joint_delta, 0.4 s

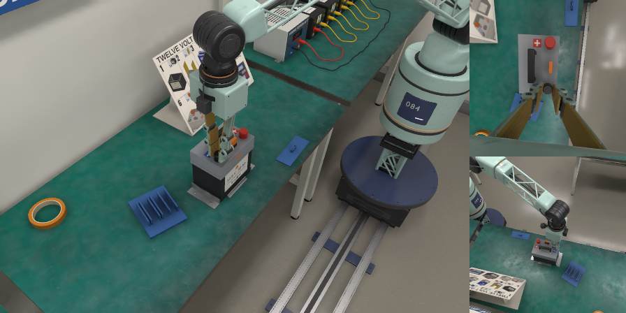R joints 21 58 49 0 73 165, 1000 -366 198, 0 0 -100, 10 100 0, 26. Torso joints 56. Base. Camera 1580 75 932, -58 -38 -72, -58 81 3

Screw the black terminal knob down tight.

R500500499499501118512 B500500500
